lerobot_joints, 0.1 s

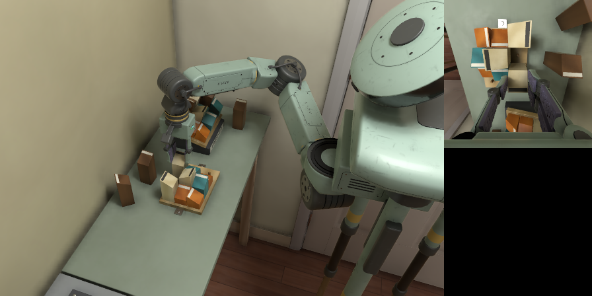R joints 67 104 -70 113 -69 101 -37, 641 -51 109, 1 0 -100, 100 -4 1, 36. Torso joints 550. Base. Camera 309 713 932, 19 -70 -69, -96 -28 2
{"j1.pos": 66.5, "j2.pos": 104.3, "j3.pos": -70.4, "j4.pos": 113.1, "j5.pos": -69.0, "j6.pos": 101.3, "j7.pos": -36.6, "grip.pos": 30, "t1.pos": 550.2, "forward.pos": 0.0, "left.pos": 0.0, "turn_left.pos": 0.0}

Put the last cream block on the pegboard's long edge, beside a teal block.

{"j1.pos": 66.6, "j2.pos": 103.0, "j3.pos": -72.3, "j4.pos": 114.2, "j5.pos": -70.7, "j6.pos": 100.0, "j7.pos": -36.3, "grip.pos": 23, "t1.pos": 549.8, "forward.pos": -0.1, "left.pos": 0.0, "turn_left.pos": 0.0}
